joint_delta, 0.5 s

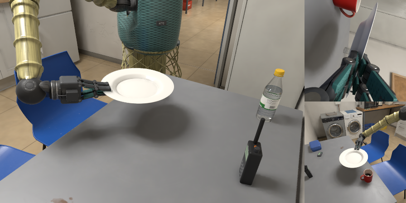R joints 117 47 20 75 30 -87 -38, 781 -374 160, -10 98 -14, -1 14 99, 3. Torso joints 523. Camera 1512 -395 568, -81 22 -54, 25 97 2

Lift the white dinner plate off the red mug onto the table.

R401474522390542492489497
